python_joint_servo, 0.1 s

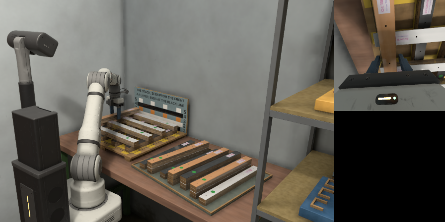R joints -33 34 72 0 74 39, 582 338 101, -1 -1 -100, -10 -99 1, 52. Torso joints 313. Base. Camera -692 -918 694, 79 54 -30, 57 -82 2
arm.servo_j([-0.576, 0.601, 1.253, -0.003, 1.297, 0.681])
arm.gripper.move(0.052)
torso.move(0.313)
base.move(0.000, 0.000, 0.000)

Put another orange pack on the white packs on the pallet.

arm.servo_j([-0.575, 0.587, 1.214, -0.003, 1.349, 0.681])
